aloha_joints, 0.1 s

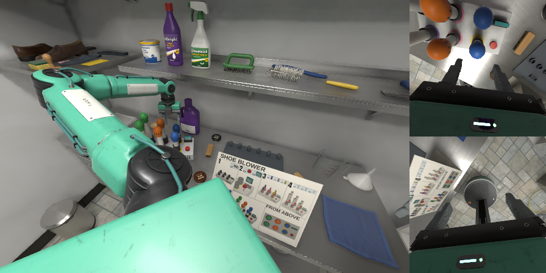R joints 111 25 -92 106 -70 92 -100, 499 -39 458, 0 0 -100, 0 -100 0, 110. L joints 67 122 -85 98 100 -74 42, 210 773 287, 1 1 -100, 92 -39 0, 62. Torso joints 857. Base. Head 65 40. Camera 89 80 757, 32 69 -65, 91 -42 0
[1.177, 2.130, -1.485, 1.710, 1.737, -1.284, 0.737, 0.56, 1.934, 0.440, -1.601, 1.843, -1.221, 1.604, -1.738, 1.00, 0.857, 0.000, 0.000, 0.000, 1.133, 0.703]

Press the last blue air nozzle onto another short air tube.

[1.168, 2.188, -1.385, 1.814, 1.758, -1.371, 0.800, 0.93, 1.937, 0.440, -1.599, 1.842, -1.218, 1.606, -1.738, 1.00, 0.855, 0.000, 0.000, 0.000, 1.132, 0.703]
